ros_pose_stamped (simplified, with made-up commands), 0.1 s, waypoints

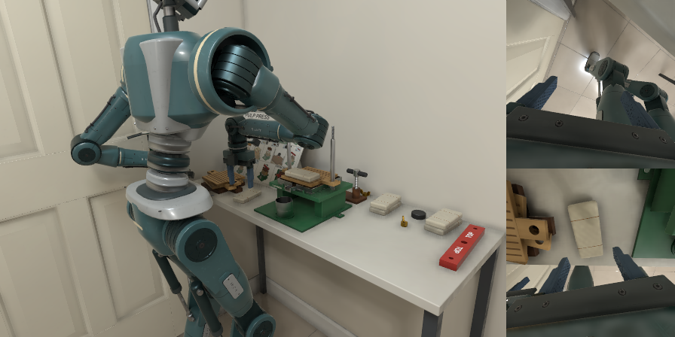R 271 92 841, 0 0 -100, 25 -97 0, 74. L 119 270 716, -3 -11 -99, 29 -95 9, 110. Base. Camera -377 -803 1239, 59 75 -30, 77 -63 -7
right_pose: {position: {x: 0.2708, y: 0.0923, z: 0.8410}, orientation: {x: 0.992, y: 0.124, z: 0.001, w: 0.002}}
right_gripper: {position: 0.0745}
left_pose: {position: {x: 0.1193, y: 0.2697, z: 0.7158}, orientation: {x: 0.988, y: 0.145, z: -0.023, w: 0.051}}
left_gripper: {position: 0.1100}
base: {forward: 0.0000, left: 0.0000, turn_left: 0.000}

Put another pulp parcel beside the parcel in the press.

right_pose: {position: {x: 0.2714, y: 0.0931, z: 0.8310}, orientation: {x: 0.992, y: 0.124, z: 0.001, w: 0.002}}
right_gripper: {position: 0.0715}
left_pose: {position: {x: 0.1189, y: 0.2699, z: 0.7158}, orientation: {x: 0.988, y: 0.146, z: -0.022, w: 0.051}}
base: {forward: -0.0002, left: 0.0006, turn_left: 0.001}
